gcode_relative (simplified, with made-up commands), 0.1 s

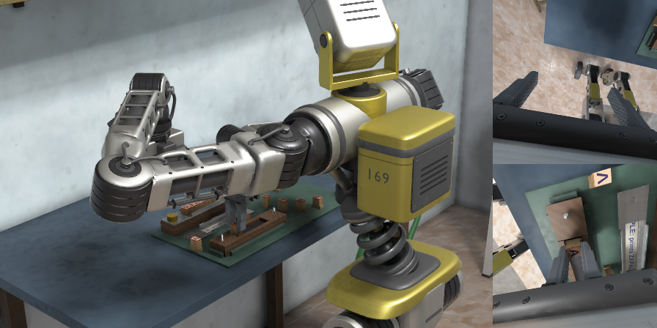R 395 -25 60, 1 -1 -100, 100 1 1, 20. L 287 295 272, 0 0 -100, 0 -100 0, 110. Base. Camera -811 1214 895, 64 -68 -37, -74 -68 -3

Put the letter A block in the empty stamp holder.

T1 G91 G1 X-0.6 Y0.9 Z-2.7 A0.0 B0.0 C0.0 S0.0
